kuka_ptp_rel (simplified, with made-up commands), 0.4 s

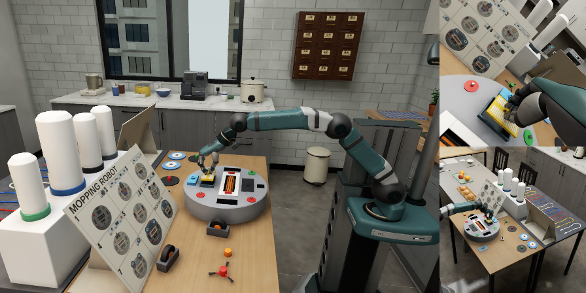R joints 87 37 60 46 0, 118 -705 989, 0 0 -100, 6 -100 0, 1, tips 15 40 124, 23 56 125, 6 56 125. Torso joints 473. Base. Camera 1095 -508 1495, -92 -15 -37, -16 99 2

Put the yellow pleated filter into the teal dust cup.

PTP_REL {A1 -0.04, A2 0.15, A3 0.33, A4 -0.48, A5 0.03}
GRIP(0.0)
